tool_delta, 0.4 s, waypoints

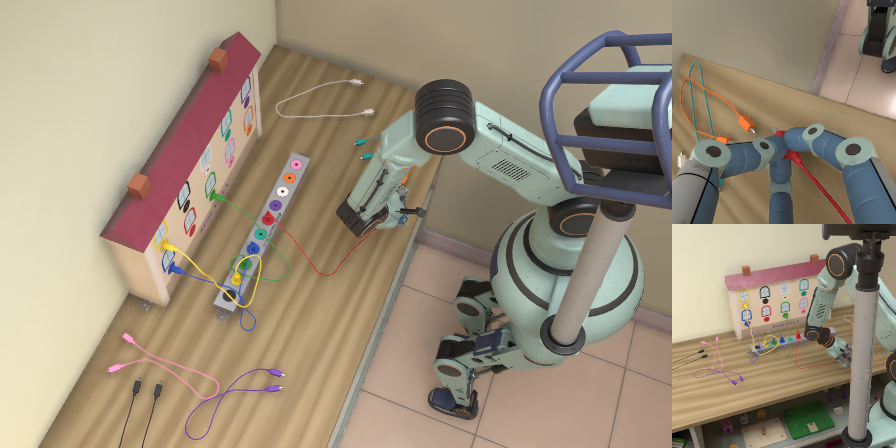R 219 1566 942, 44 72 53, -45 69 -56, 2, tips 0 -6 142, 11 2 144, -11 3 144. Base. Camera 2420, 4 87 49, 100 -4 0

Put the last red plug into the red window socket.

R470516380509464460520t500516489i467488473m533488473 B500500500
